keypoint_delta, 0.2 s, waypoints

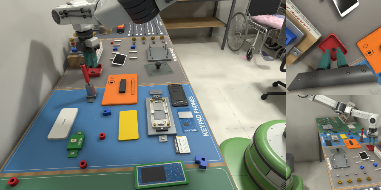R -250 360 721, 0 100 0, 89 0 -46, 23. Base. Camera 1208, -3 61 79, 100 4 0

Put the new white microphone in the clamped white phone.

R492470478499501500500501502 B500500500
